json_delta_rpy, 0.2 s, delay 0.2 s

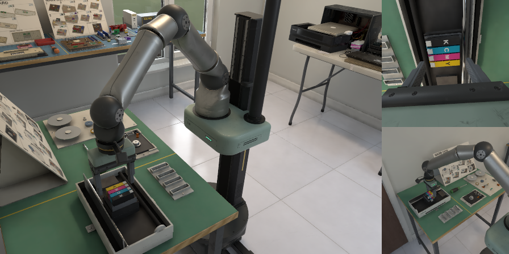R 590 272 97, 0 0 -100, 100 0 0, 80. Camera 805 908 677, -50 -69 -52, -82 57 3

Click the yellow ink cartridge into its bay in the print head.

{"arm": {"position": {"x": -5.9, "y": -2.5, "z": 41.2}}}
